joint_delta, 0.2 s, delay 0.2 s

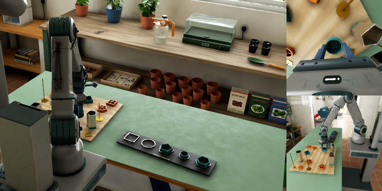R joints -34 29 -10 121 10 31 54, 445 187 62, 1 0 -100, -60 -80 -1, 55. Torso joints 521. Base. Camera -868 -679 1047, 81 32 -49, 40 -91 6

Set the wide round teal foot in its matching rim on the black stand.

R525392470509468600472490 B500500500
